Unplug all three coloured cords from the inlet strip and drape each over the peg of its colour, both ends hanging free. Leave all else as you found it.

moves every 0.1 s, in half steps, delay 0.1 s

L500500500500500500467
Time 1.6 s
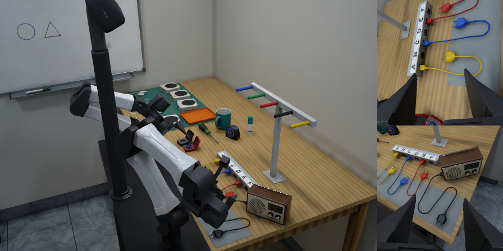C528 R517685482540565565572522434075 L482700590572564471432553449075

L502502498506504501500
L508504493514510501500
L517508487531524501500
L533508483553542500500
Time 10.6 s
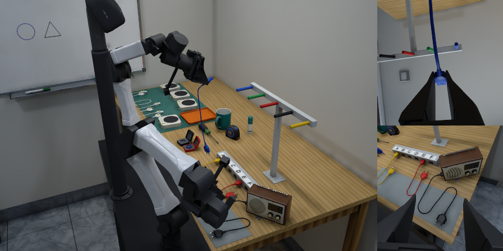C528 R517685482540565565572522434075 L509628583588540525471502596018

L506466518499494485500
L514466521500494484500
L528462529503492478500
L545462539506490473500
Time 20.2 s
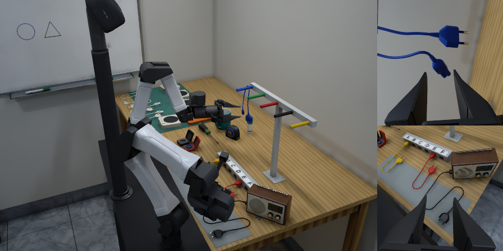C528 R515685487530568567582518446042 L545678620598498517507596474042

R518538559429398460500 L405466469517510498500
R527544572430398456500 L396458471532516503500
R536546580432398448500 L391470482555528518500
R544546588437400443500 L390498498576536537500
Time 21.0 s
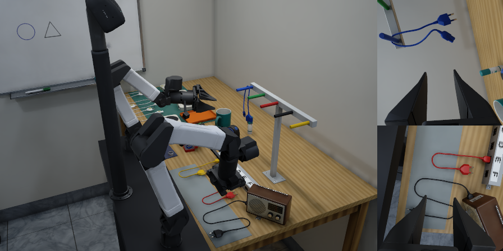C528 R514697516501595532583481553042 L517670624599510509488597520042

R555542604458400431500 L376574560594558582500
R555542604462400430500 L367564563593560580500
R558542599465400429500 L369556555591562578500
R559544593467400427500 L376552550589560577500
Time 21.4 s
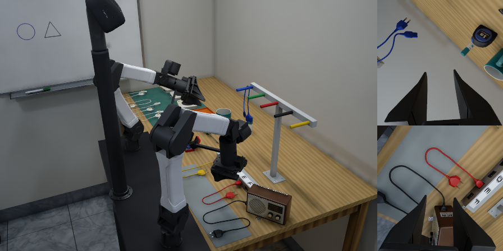C528 R517704532514597518542477588042 L504675639591541507464569563042

R565544586469400428500 L388554541587558577500
R570546581473402426500 L401552539584552574500
R572546571479410430500 L416544539574540564500
R575544566484420435500 L433532536561530550500
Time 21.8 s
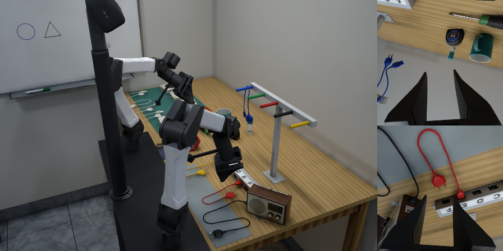C528 R521712542533593516493486599042 L492679646577563509467527591042

R571544557489438446500 L453522526541522538500
R561548540491456459500 L469510518527514525500
R547552527492472474500
R535546518
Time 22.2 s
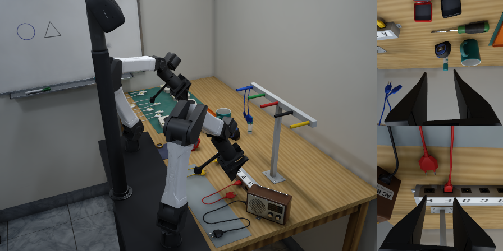C528 R529717550548584524464494593042 L486683649567573515474505596042

R528538514
R523528509
R517522506
hold
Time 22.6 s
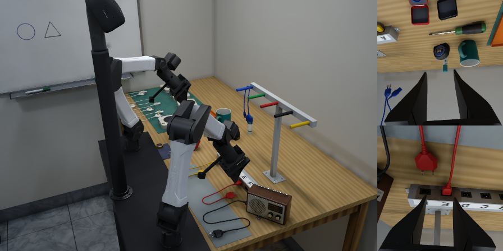C528 R532721553550583526459496591042 L485683649566573516475502597042

R512512503497498495500
hold
R510512500
R510514502 L498494502
R511520515497500493500
R512528529500502492500
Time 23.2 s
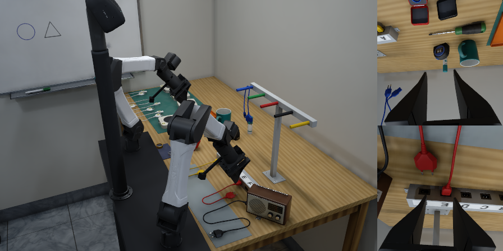C528 R532721553550583526458497591042 L485683649566573516475502597042

R519538543501504488500
R524542559505506485500
R531538564510508484500
R536532561512508482500
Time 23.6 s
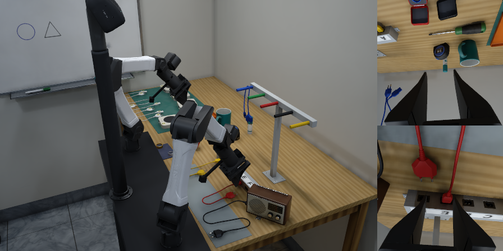C528 R533727554551583523459500591042 L485683649566573516475502597042

R538524549
R534516538511508488500
R528508531
hold
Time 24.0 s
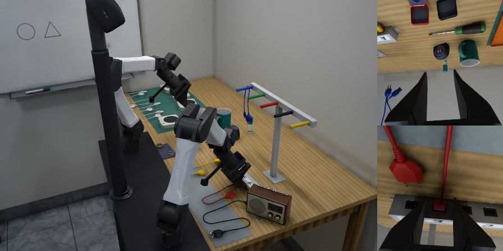C528 R535732559555580524460500592042 L485683649566573516475502597042

hold
R516500520505504495460
R515500518505504495460
R515500516505504495460
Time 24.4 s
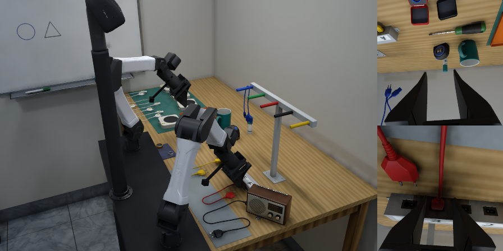C528 R537732561556579525460499592040 L485683649566573516475502597042

R512500521
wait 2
R465500500495492511500
R420498480487484524500
R389496467480476534500
R361494455474472541500
R339492442469468548500
R320492433465464554500
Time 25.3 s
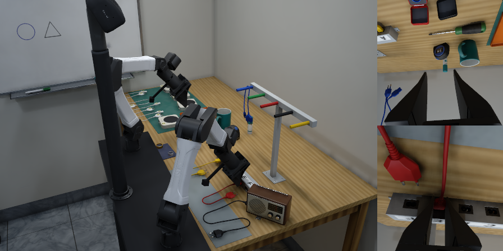C528 R535732560555580525459499591018 L485683649566573516475502597042

R311492427463464557500
R325496430465466554500
R389498438473482539500
R435494442480492526500
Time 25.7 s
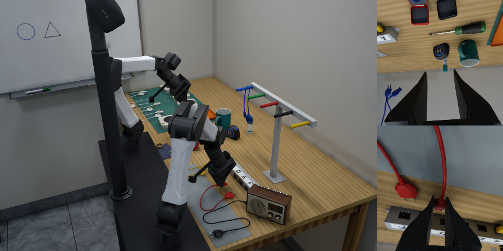C528 R516731556537590522446502584018 L485683649566573516475502597042

R459468456488496516500
R477440466497498505500
R495400474505500495500
R510368475514500485500
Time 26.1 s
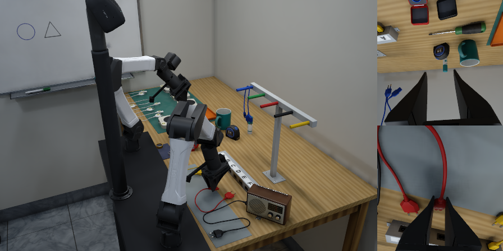C528 R510730550528595515443504582018 L485683649566573516475502597042

R523346472517502477500
R532334468517502469500
R533332464514504464500
R530334468513504460500
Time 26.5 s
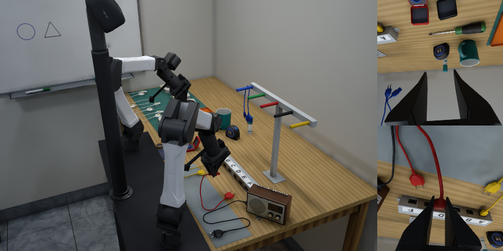C528 R512710550536590525444499583018 L485683649566573516475502597042

R527328481515506458500
R524320495518504455500
R519316508520504455500
R517318514520504455500
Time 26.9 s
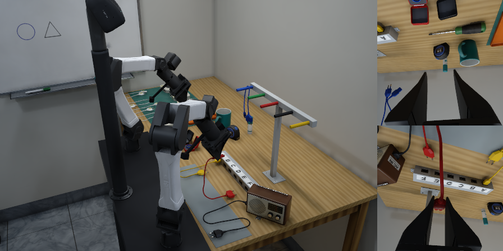C528 R515688548550580532447500585018 L485683649566573516475502597042

R521318515520506455500
R524318513518508455500
R524316512518508455500
R520316511518508455500
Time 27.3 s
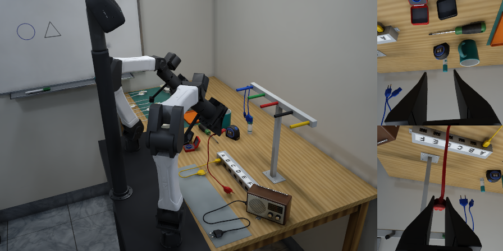C528 R517664553564565541448498585018 L485683649566573516475502597042

R521332509516508456500
R519358508511508461500
R519400508505508468500
R516436510497508477500
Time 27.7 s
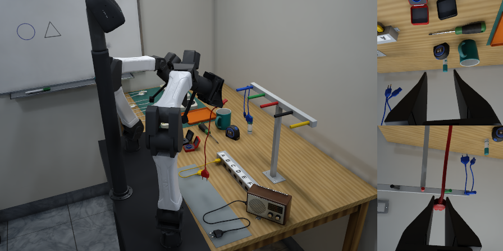C528 R519637556576545547450494586018 L485683649566573516475502597042

R513468507493506484500
hold
hold
hold
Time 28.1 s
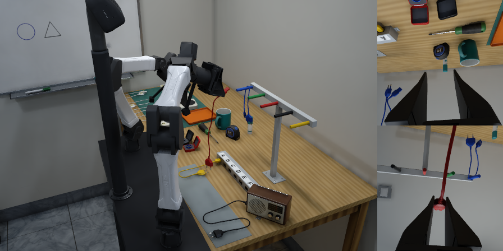C528 R521630558580538546452497587018 L485683649566573516475502597042

hold
hold
R500494502
hold
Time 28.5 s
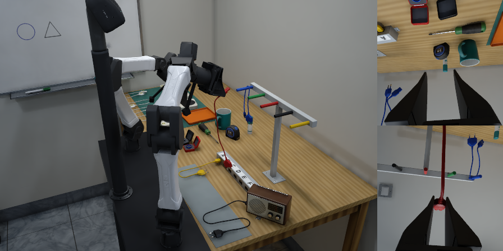C528 R521629557581537545452498588018 L485683649566573516475502597042

hold
hold
hold
hold
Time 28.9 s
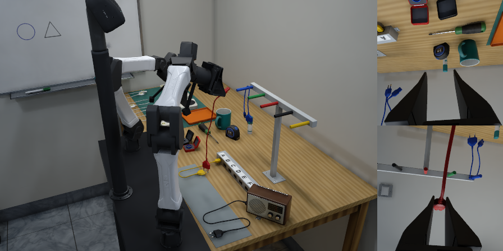C528 R521629557581537545452498588018 L485683649566573516475502597042

hold
hold
hold
hold
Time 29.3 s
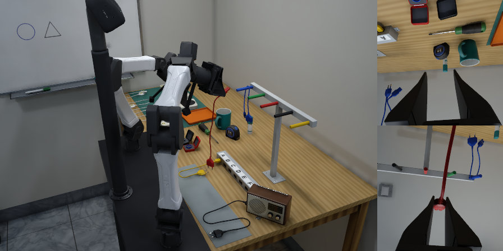C528 R521629557581537545452498588018 L485683649566573516475502597042

hold
hold
R507494506497502493500
R516492510500502490500
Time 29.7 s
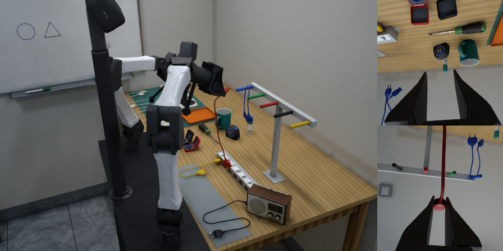C528 R521629557581537545452498588018 L485683649566573516475502597042

R537486518503504484500
R559478530509506477500
R587476542512508472500
R613476552514512466500
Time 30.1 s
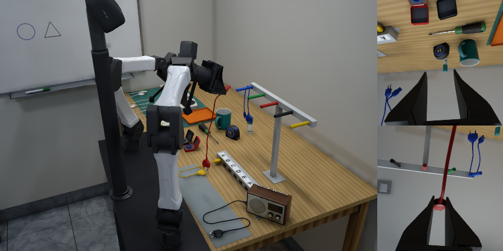C528 R523628558582534546452498588018 L485683649566573516475502597042

R632478560515510462500
R638484570517508461500
R638488572517504459500
R635486575519502459500
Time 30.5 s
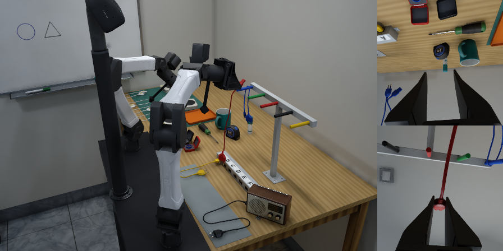C528 R539625563589519541458500591018 L485683649566573516475502597042

R628484571520500457500
R617482565520500455500
R600484549520500457500
R584486529519500459500
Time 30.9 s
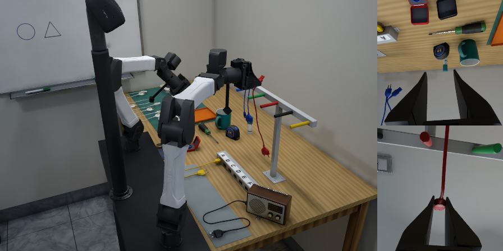C528 R558626572592502539461500592018 L485683649566573516475502597042

R564488496518500463500
R553492463517500469500
R545498436516498475500
R537502416
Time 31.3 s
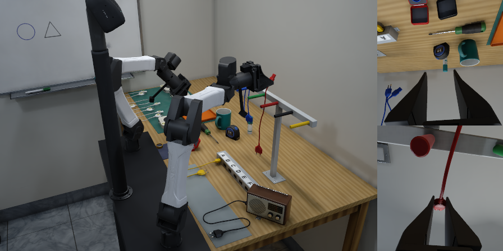C528 R567626574592487537462499593018 L485683649566573516475502597042

R518492412516496483500
R495480419520496482500
R478490442
R470518461520496486500
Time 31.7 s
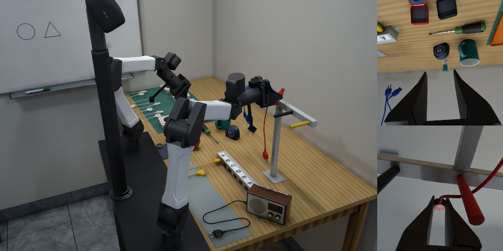C528 R574636563592484536463501593018 L485683649566573516475502597042

R479554477524498495500
R489576485532498503500
R496584491547496510500
R503594497559492519500
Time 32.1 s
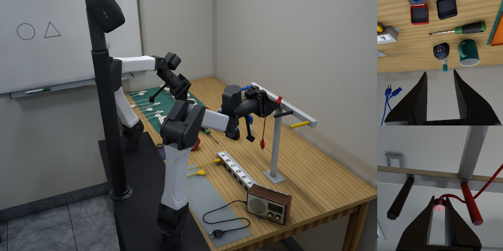C528 R571644559591479536462496592018 L485683649566573516475502597042

R510616502573484539500
R516634503585474558500
R519638506600462577500
R515634514611454590500
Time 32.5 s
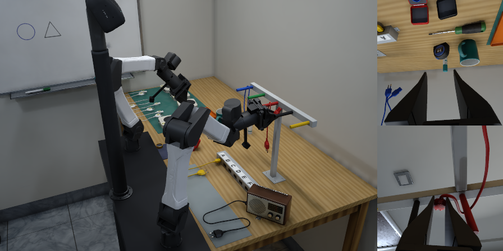C528 R571655558591480535460466585018 L485683649566573516475502597042

R508620520622448595500
R498612526628444598500
R486598528632446599500
R480574524633450595500
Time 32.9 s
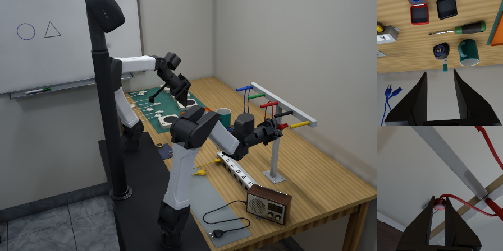C528 R576667558589490544468418547018 L485683649566573516475502597042

R477540520619462582500
R481512512600472565524
R484498507572480545500
hold
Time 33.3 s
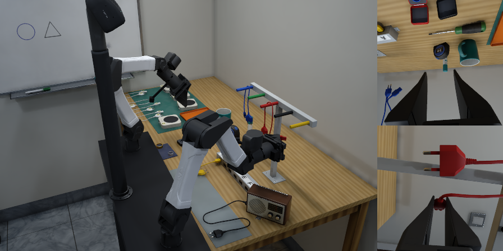C528 R574677560582498557501400495022 L485683649566573516475502597042

hold
hold
hold
hold
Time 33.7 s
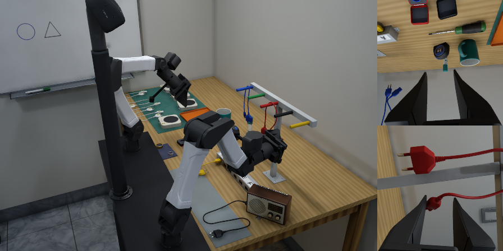C528 R573674561580495560512403477042 L485683649566573516475502597042

hold
hold
hold
hold
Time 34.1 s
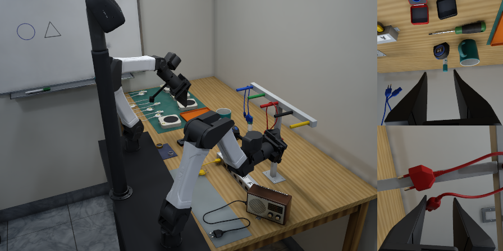C528 R573674561580495560512404476042 L485683649566573516475502597042

hold
hold
hold
hold
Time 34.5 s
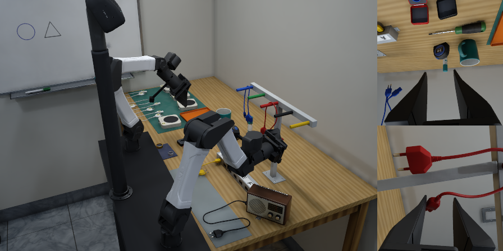C528 R573674561580495560512404476042 L485683649566573516475502597042

hold
hold
hold
hold
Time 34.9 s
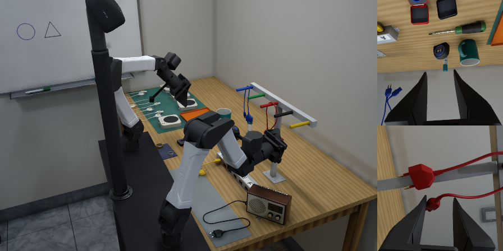C528 R573674561580495560512404476042 L485683649566573516475502597042

hold
hold
hold
hold
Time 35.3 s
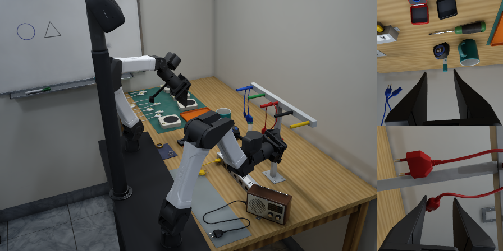C528 R573674561580495560512404476042 L485683649566573516475502597042

hold
hold
hold
hold
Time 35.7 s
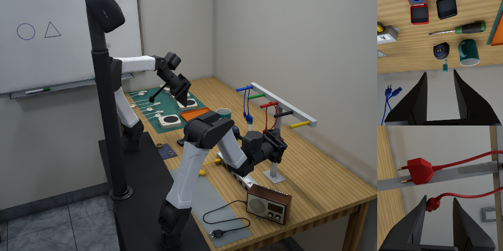C528 R573674561580495560512404476042 L485683649566573516475502597042

hold
hold
hold
hold
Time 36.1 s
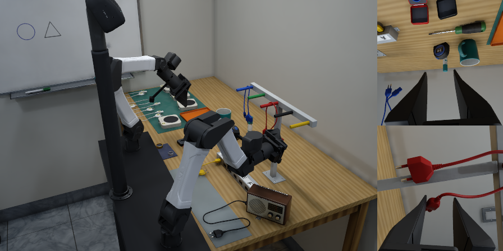C528 R573674561580495560512404476042 L485683649566573516475502597042

hold
hold
hold
hold
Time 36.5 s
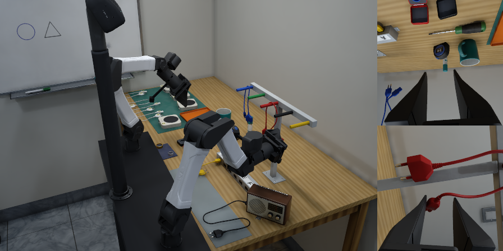C528 R573674561580495560512404476042 L485682649566573516475502597042

hold
hold
hold
R492522492
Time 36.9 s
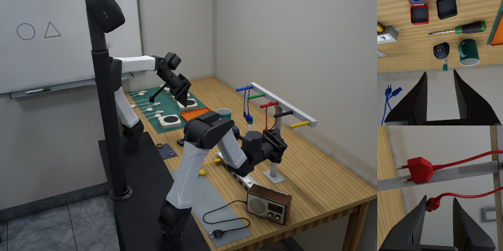C528 R573674561580495560512404476042 L485682649566573516475502597042

R480522487
R464522480
R445516471
R420502466
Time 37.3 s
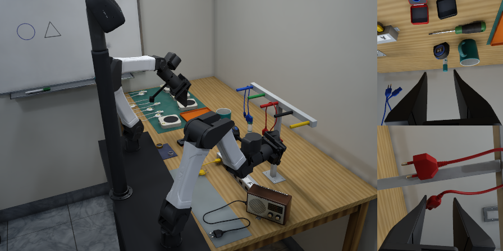C528 R572676560580497560514404477042 L485682649566573516475502597042

R398478463503498497500
R379462473494492489500
R374460488479486483500
R377482509452480477500
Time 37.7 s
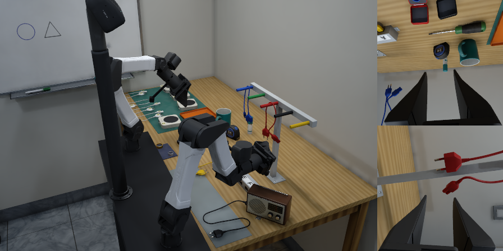C528 R559683555578505562520404483042 L485682649566573516475501597042

R384518532424474475500
R385562558398470477500
R382602578380468479500
R388620590369466479500
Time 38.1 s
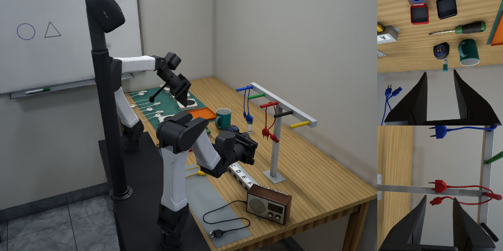C528 R540676560570507571508400502042 L485682649566573516475501597042

R392616591366466474500
R396614581365466472500
R398630572361468473500
R407648551355468472500
